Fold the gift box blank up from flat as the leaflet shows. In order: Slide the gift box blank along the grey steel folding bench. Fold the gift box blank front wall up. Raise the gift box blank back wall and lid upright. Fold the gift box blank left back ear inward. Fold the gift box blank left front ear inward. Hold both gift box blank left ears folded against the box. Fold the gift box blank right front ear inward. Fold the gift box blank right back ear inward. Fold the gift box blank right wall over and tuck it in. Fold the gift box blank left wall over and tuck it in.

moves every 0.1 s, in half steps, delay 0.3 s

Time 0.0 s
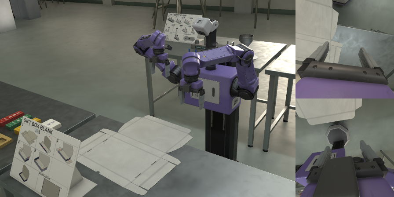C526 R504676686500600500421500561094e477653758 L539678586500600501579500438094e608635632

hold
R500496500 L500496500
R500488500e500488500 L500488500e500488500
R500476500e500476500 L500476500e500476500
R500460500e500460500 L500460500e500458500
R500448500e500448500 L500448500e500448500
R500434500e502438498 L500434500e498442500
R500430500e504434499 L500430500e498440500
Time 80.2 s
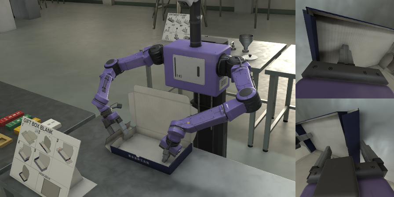C526 R446730612546583469432556547087e433668710 L502743568469593521424462553000e597660556

R508502487
R510508490497500495489
R505516493503500505500
R503520494513500518490
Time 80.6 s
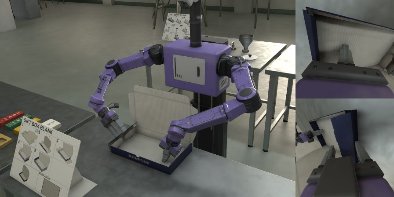C526 R447727610558570459442571540066e434670712 L502743568469593521424462553000e597660556

R501524496530498540500
R503524496544498562494e490476452
R499524496554500576500e490474429
R494522497557502583491e493472410
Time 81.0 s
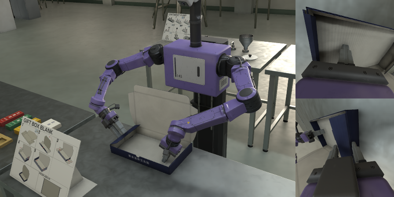C526 R449728610558571460442571541046e434670711 L502743568469593521424462553000e597660556

R488520500552502578500e497476408
R488516500543500566494e503480413
R486520500534500550500
R488524500526500539496
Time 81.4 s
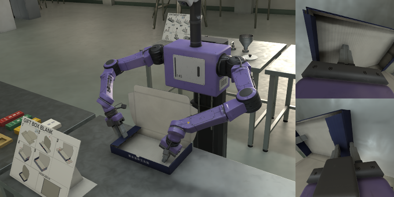C526 R449732610529594481423535553032e432667703 L502743568469593521424462553000e597660556

R487526502525500535500
R489524502523500532496
R489518502518500525500
R489514502511500516490
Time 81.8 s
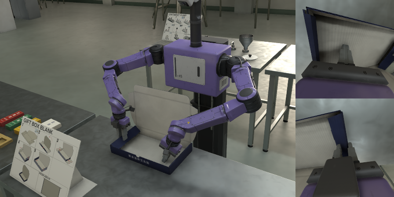C526 R448734610499600501418498557023e433664690 L502743568468593521424462553000e596660556

R489510502505500507490
R494510499502500500494
R494508501498500498494
R494508501495500493495
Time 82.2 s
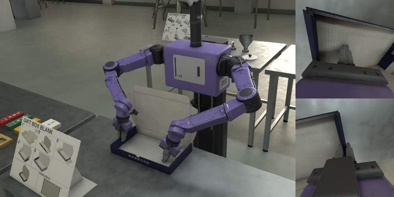C526 R446736611484598511420480556012e434663684 L502743568469593521424462553000e596660556

R494506499491500484495e494512534
R494504499486500477495
R494504499487500480500
hold
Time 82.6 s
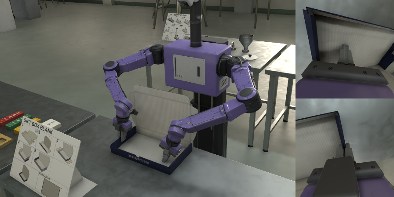C526 R446736611485598510419482556009e434663685 L502743568468593521424462553000e597660556

hold
hold
hold
R494504499502500500507
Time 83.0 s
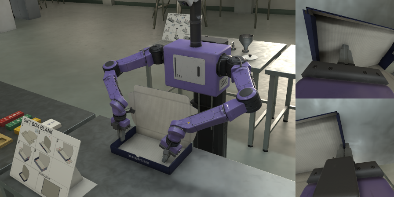C526 R446736611496600503418495557006e433664690 L502743568468593521424462553000e597660556

R496508497
R499512496500500498500
R499518496
R499522496499500496500
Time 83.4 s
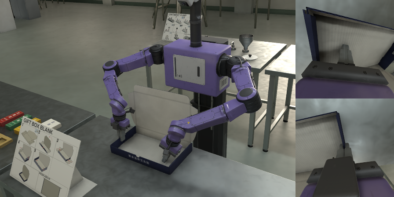C526 R446736611496600502418495557006e433664690 L502743568468593521424462553000e597660556

R498528498497500495500
R496534497497500495507
R496536499499500496500
R496534499
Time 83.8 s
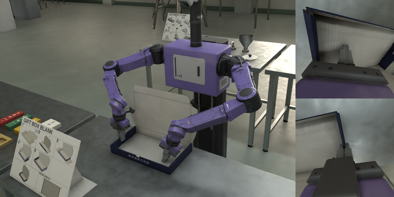C526 R446736611497600502418496557007e433664690 L502743568468593521424462553000e596660556

R494536501504500501500
R491534503507500505500
R491534505509500508500
R489534504510500510500
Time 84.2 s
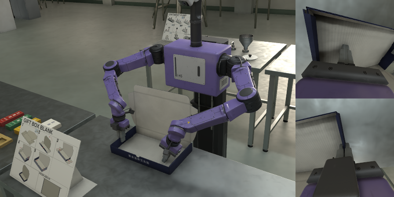C526 R446738611499600500418499557008e433665691 L502743568468593520424462553000e596660556

hold
hold
R491534503
hold
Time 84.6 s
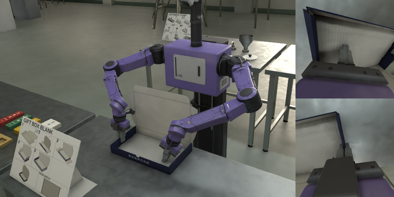C526 R446738611495600502418495557007e433665690 L502743568468592521424462553000e596660556

hold
R494534501499500494506
R496532499496500489500e501520518
R496534501494500489500
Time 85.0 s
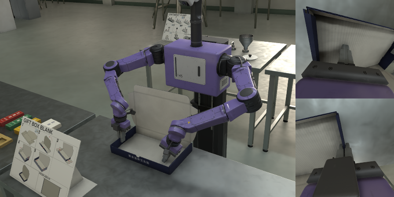C526 R446738611493600504418492557007e433664689 L502743568468592520424462553000e596660556

R494536501
R491536505502502500500
R489536504509502508500
R487536506510502512500
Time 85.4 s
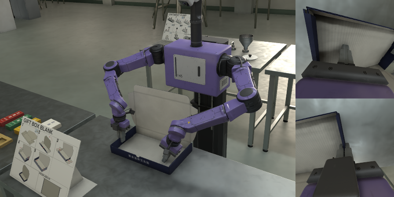C526 R446738611498600500418498557007e433666691 L502743568468592520424462553000e596660556

R487536506512500512500
hold
R489536506507500505500
hold
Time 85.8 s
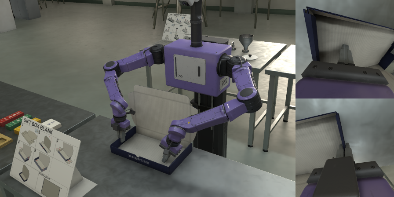C526 R446738611494600503418493557007e433665690 L502743568468592521424462553000e596660556

hold
hold
R496524501501500496490
R501514496497500491500
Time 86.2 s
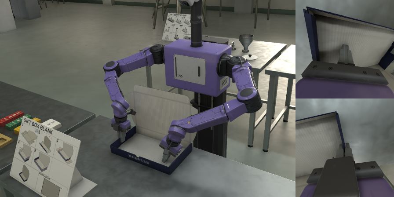C526 R446738611491599505418490557008e433665688 L502743568468592521424462553000e596660556

R500506498501500496500
R498502498505500505500
R498500500509500508500
R498498498507500505500
R500498498502500498500
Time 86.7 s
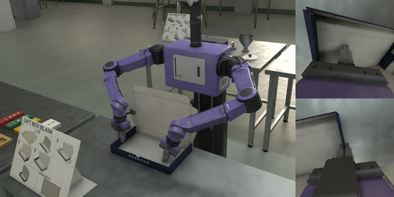C526 R446738611493600504418492557007e433665689 L502743568469593521424462553000e597660556

R501498496497500491500e500508512
R501500496495500491500
R501500496
hold
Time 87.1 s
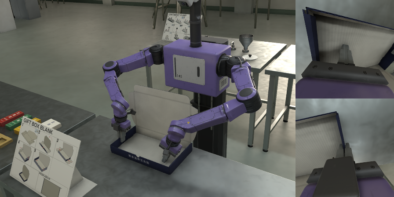C526 R446737611492600505418491557008e433664688 L502743568469593521424462553000e597660556

hold
hold
R501500496500500498507
R501502496
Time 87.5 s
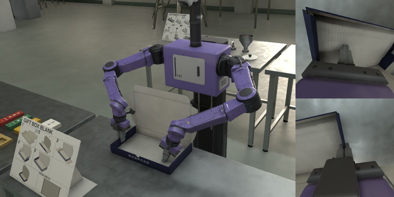C526 R446737611495600503418495557007e433665690 L502743568469593521424462553000e597660556

R501508496499500496500
R498514498497500495500
R498520498497500495500
R498526498497500495500
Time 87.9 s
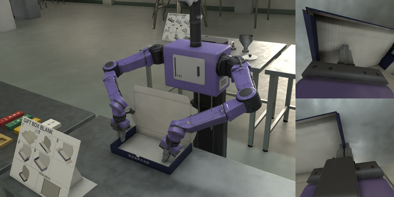C526 R446737611496600503418495557007e433665690 L502743568469593521424462553000e597660556

R496532499
R496536499
R494538501502502500500
R491538503505500505500
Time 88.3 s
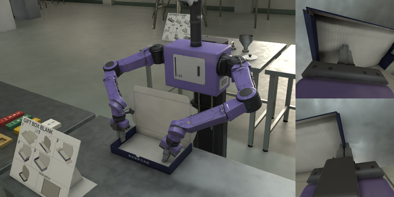C526 R446738611498600501418498557007e433666691 L502743568468593521424462553000e596660556

R491538505509500508500 L500524502503502496500
R489538504510500510500
R491538505509500508500
hold
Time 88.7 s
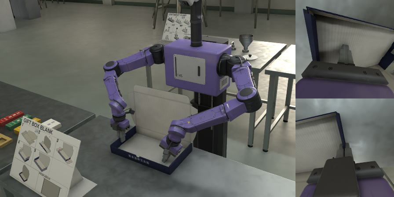C526 R446738611497600501418497557007e433666691 L502743568468592520424462553000e596660556

R491538503
hold
hold
R494530501502500498509
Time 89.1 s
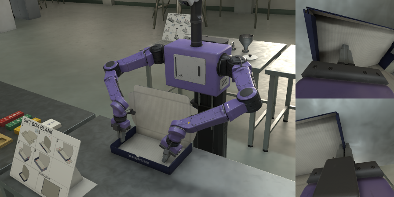C526 R446738611493600504418492557007e433665689 L502743568468592521424462553000e596660556

R496522501501500496500
R498512500
R498504498499500494500
R498498498499500494500
R498492498
R498492498499500496500e499502508
